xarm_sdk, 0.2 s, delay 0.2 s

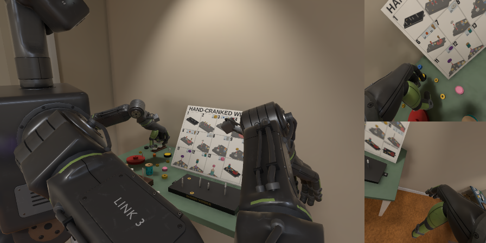R 433 -331 968, -1 0 -100, 100 1 -1, 96, tips 15 -12 123, 21 106 124, 4 106 125, -13 107 122, -28 104 102. L 469 333 884, -1 0 -100, -97 -25 1, 19, tips 17 -23 107, 17 -70 108, 6 -44 74, -10 -40 66, -21 -39 60. Base. Camera 17 -589 1264, 52 82 -24, 85 -53 -1
right.set_servo_cartesian([433.0, -330.9, 967.8, -179.6, -0.1, 90.3])
right.set_gripper_position(850)
right.move_thumb(15.0, -12.1, 123.1)
right.move_index(21.1, 105.7, 124.2)
right.move_middle(4.0, 106.4, 125.3)
right.move_ring(-12.5, 106.7, 121.6)
right.move_little(-28.1, 104.4, 102.2)
left.set_servo_cartesian([469.3, 332.7, 884.1, 179.6, -0.1, -75.8])
left.set_gripper_position(164)
left.move_thumb(16.5, -23.4, 106.7)
left.move_index(16.8, -70.4, 107.8)
left.move_middle(6.1, -43.6, 74.3)
left.move_ring(-10.0, -40.1, 66.1)
left.move_little(-21.2, -38.8, 59.7)
base.move(0.0, 0.0, 0.0)

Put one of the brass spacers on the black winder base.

right.set_servo_cartesian([433.0, -330.8, 967.8, -179.6, -0.1, 90.3])
right.move_thumb(14.9, -12.0, 123.1)
right.move_index(21.1, 105.6, 124.3)
right.move_ring(-12.6, 106.7, 121.6)
right.move_little(-28.2, 104.3, 102.2)
left.set_servo_cartesian([500.9, 333.3, 843.5, 179.9, -0.1, -69.0])
left.set_gripper_position(123)
left.move_thumb(16.7, -27.1, 104.7)
left.move_index(17.6, -63.1, 105.6)
left.move_middle(6.3, -43.5, 72.8)
left.move_ring(-10.0, -40.2, 64.6)
left.move_little(-21.2, -39.8, 59.7)
base.move(0.0, 0.1, 0.0)
